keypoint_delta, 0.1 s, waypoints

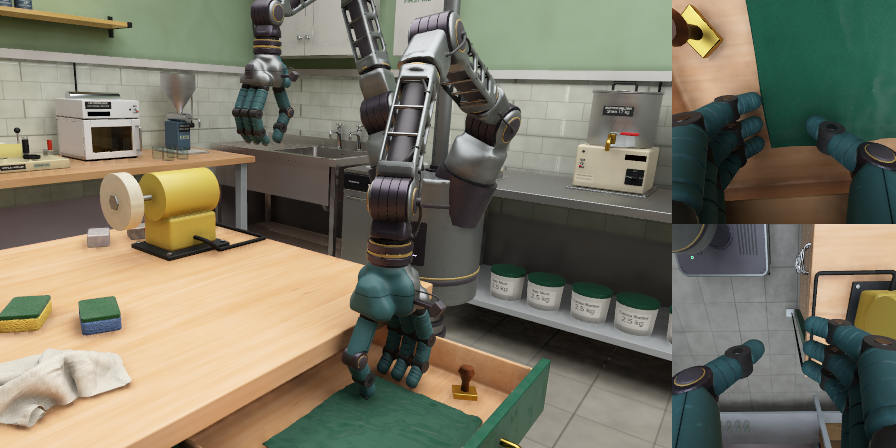R -206 134 1645, 0 100 0, -63 0 -78, 56, tips 0 -44 232, 37 41 235, 0 41 235, -37 41 235. L 112 530 932, 1 100 0, -71 1 -71, 62, tips 0 47 232, 37 -44 234, 0 -44 234, -37 -44 234. Camera 1308, 1 24 97, 100 -4 0

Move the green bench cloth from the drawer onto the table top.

R501500500497500501499500500t500500500i500500500m500500500r500500500 L497500497507500508492501492t500494500i500506500m500505500r500506500
